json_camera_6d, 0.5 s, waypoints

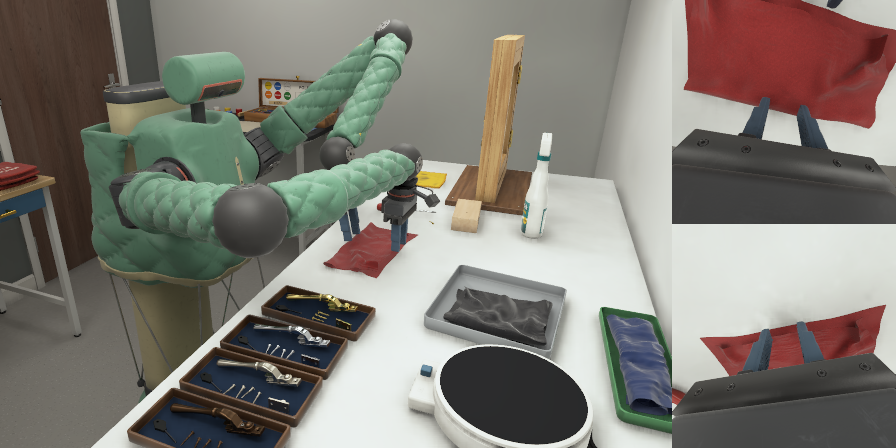R 157 47 1252, 0 92 39, -45 35 -82, 36. L 41 23 1306, 18 94 29, -45 35 -82, 39. Base. Camera 558, 0 -92 -39
{"right": {"position": [0.157, 0.047, 1.252], "rotation": [0.895, 0.176, -0.411, -0.447, 0.349, -0.824], "gripper": 0.036}, "left": {"position": [0.041, 0.023, 1.306], "rotation": [0.873, -0.019, -0.487, -0.451, 0.346, -0.823], "gripper": 0.039}, "base": [0.000, 0.000, 0.000]}

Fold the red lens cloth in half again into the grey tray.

{"right": {"position": [0.154, 0.064, 1.260], "rotation": [0.895, 0.175, -0.411, -0.447, 0.350, -0.824], "gripper": 0.036}, "left": {"position": [0.041, 0.040, 1.312], "rotation": [0.872, -0.020, -0.489, -0.453, 0.345, -0.822], "gripper": 0.039}, "base": [0.000, 0.000, 0.000]}
